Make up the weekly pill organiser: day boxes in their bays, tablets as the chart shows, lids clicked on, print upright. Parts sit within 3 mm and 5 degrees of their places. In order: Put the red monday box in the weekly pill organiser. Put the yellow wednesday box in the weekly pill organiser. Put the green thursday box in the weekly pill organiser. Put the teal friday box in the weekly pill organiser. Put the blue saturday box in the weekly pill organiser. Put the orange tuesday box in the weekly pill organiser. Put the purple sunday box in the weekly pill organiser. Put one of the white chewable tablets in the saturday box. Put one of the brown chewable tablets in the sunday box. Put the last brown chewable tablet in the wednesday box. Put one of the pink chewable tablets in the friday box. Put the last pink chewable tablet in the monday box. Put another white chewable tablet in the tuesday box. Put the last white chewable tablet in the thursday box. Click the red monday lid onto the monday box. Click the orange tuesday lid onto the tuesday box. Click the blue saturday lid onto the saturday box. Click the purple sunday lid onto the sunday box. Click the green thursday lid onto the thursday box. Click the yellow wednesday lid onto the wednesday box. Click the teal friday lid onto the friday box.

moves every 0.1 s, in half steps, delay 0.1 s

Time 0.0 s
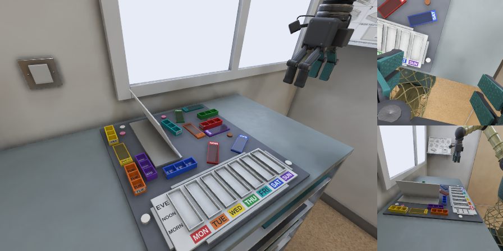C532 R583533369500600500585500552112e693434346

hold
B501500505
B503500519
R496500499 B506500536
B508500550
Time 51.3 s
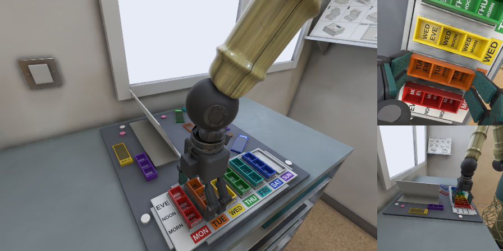C532 R513586318500600500552500415096e575426316

hold
hold
hold
hold
R487484496
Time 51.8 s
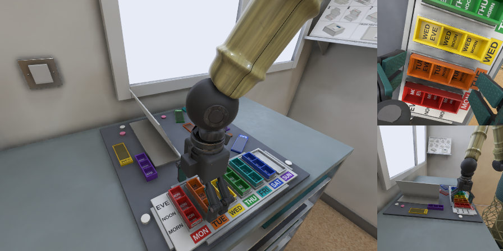C532 R513586318500600500552500415106e575426316

R470470495
R439470495503500497500
R409478497504500495500e458524487
R392486504505498491500e444538491
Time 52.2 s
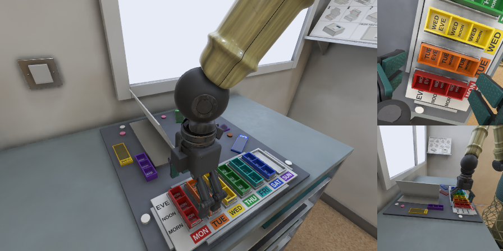C532 R503580318502600501552500415107e572427314

R393490519505498491500e440546492
R407494542507500492500e445548502
R421498563507500492500e451550516
R444506585507500492500e462548528
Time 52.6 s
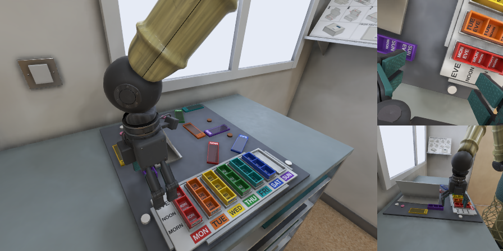C532 R481578324509599505553500415107e559438315

R466512594506500494500
R488514580
R500514554
R504510528
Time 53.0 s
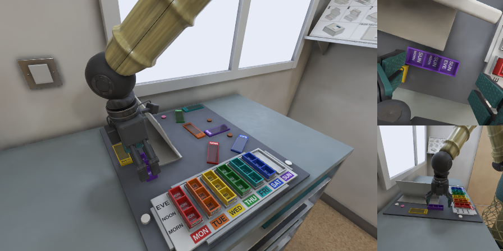C532 R475581342514599508553499415107e556445322

hold
hold
hold
R502512501
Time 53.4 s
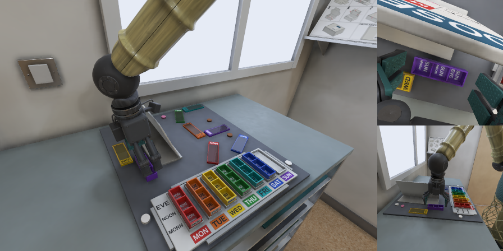C532 R475582344513599508553500415107e556445322

R502524501
R501526498
R501520498
R500512500
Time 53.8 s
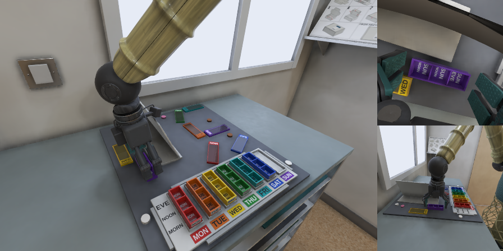C532 R475586344513599508553500415107e554448322

hold
hold
hold
hold
hold
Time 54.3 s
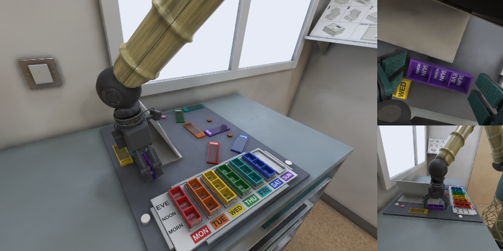C532 R475587345513599508553500415107e553448323

R501500498500500500480
hold
hold
hold
hold
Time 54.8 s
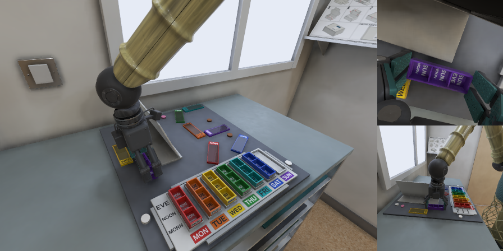C532 R476587344513599508553500415095e553448322

hold
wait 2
R500476500e511490505
R500452500500498500500e522476503
R508434496500490500500e534464498
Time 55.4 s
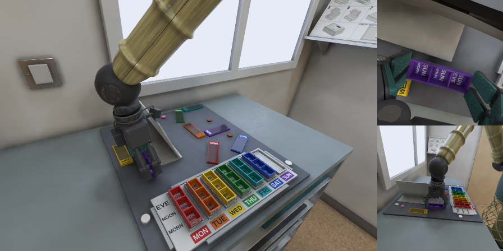C532 R475582344513599509553500416095e556445323

R518432489500478500500e542456499
R536454478501454498500e547456504
R553486472501434498500e550462514
R561502471500424500500e552468522
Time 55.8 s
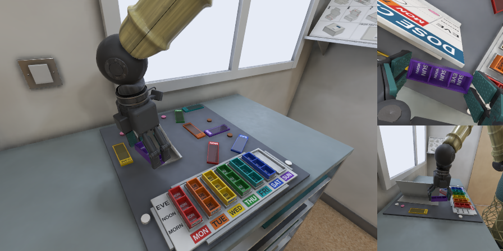C532 R483573340509599513578501437095e566436323

R564500476500422500500e556470530
R565500480501422498500e558474535
R566500483499424497500e561480540
R569502488499424497500e567482546
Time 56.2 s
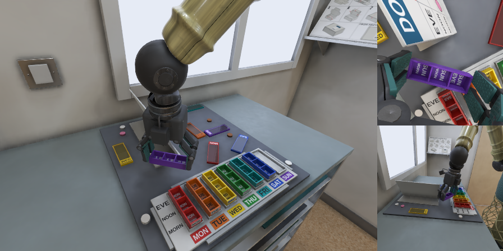C532 R497573335501599516600500492095e579430330

R571502493500424500500e571486554
R574502498500424500500e576492559
R577500503501424498500e584498568
R579502508501424498500
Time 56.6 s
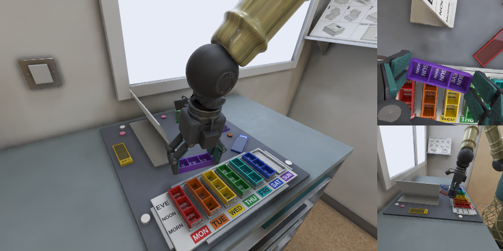C532 R511574334493599515590500543095e591428339

R580504512501424498500
R581504517501424498500e605524585
R584504520500422500500
R588504526498424499500
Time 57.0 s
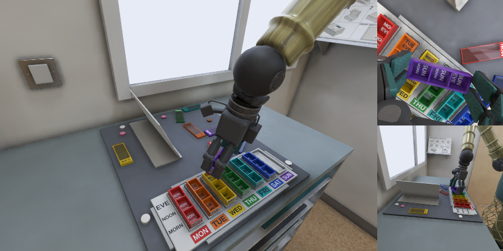C532 R531575338485599508545500589095e619432360

R589504530501424498500e633556585
R589506532501424498500e636566580
R589510536501426498500e638574568
R590512541501428498500e640580556
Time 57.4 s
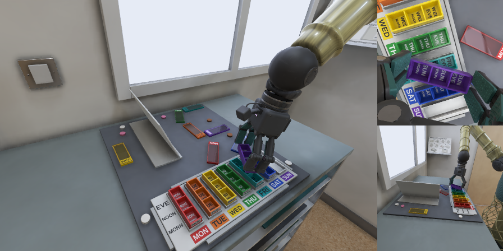C532 R550576344484599498489500599095e650447377

R591514543503430499500e639584544
R573518535503444499500e604570528
R545524523501464498500e555546517
R519518512501482496500e518522508
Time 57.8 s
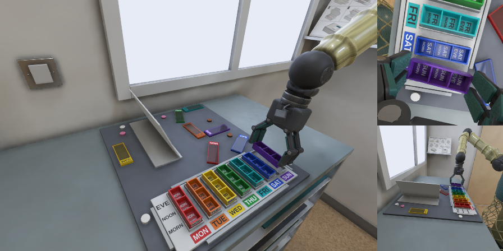C532 R566581352485599492449500586095e673462385

R503508503
R500500500
hold
hold
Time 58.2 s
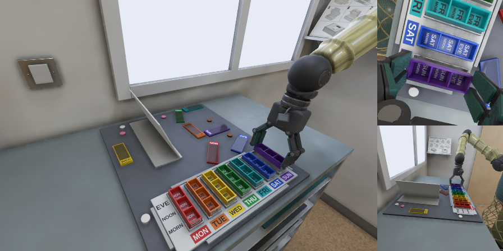C532 R567582352487599492447500585095e673463385

hold
R499498497
R499498497
R498498499
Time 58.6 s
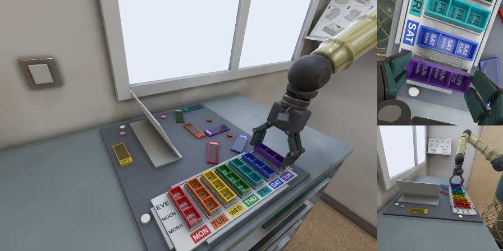C532 R567582352487599492447500585095e673463385

hold
hold
hold
R501506498
R501514496
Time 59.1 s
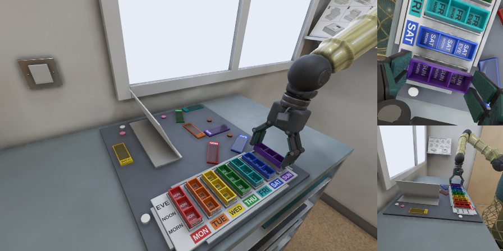C532 R567582352487599492447500585095e673463385

R499516496
R499514497
R500510500
R500508500
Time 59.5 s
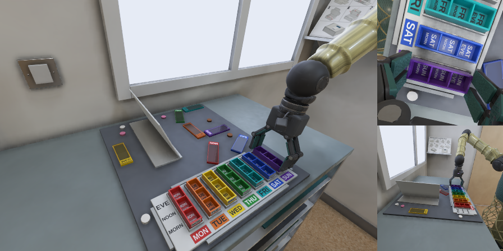C532 R567585352487599492447500585095e671463386

hold
hold
hold
R501500498500500500511
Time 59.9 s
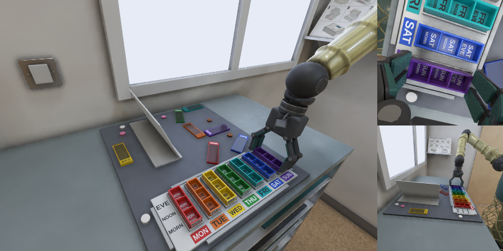C532 R567586352487599492447500585095e670463386

hold
hold
hold
hold
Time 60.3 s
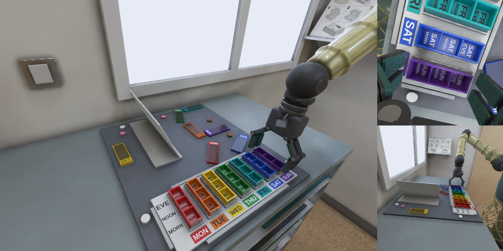C532 R567586352487599492447500585107e670463386

hold
R498478499
R500460500e526494491
R501468498e521498494
hold
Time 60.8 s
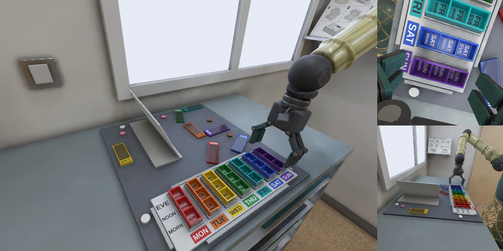C532 R567580352486599492447500585107e674462384

hold
hold
R518492502501500498460
R542488505504500495460
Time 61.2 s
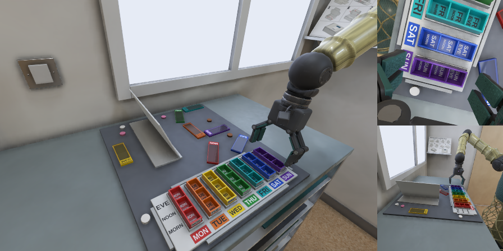C532 R568580352487599492447500585106e676463384

R571494508510500487460
R587508508515500478460e527480479
R570520505510500480460e518492491
R543526503
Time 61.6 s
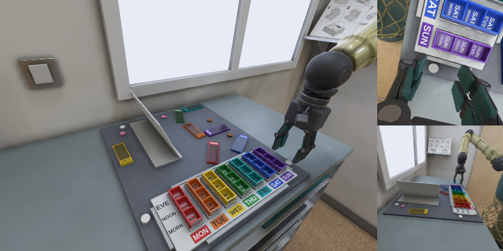C532 R584581353498600499447500585043e684461381

R520520502501500496500
hold
R501500498
hold
